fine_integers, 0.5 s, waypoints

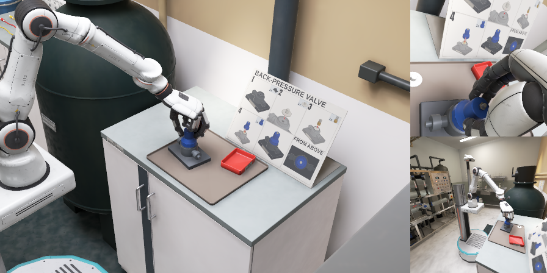R 602 -228 973, 1 -2 -100, 67 -74 2, 32, tips 23 40 176, 34 93 178, 9 94 177, -14 61 80, -31 59 72. Camera -477 -1286 2055, 60 54 -59, 68 -73 2
60202,-22811,97295,29136,11278,33,3197,2306,4018,17636,3403,9272,17765,865,9418,17720,-1434,6138,7975,-3108,5922,7238

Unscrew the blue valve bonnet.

60237,-22903,97306,29241,10964,97,4413,2069,3273,17646,3402,9884,17768,871,9892,17725,-1419,5798,9020,-3025,5613,8175
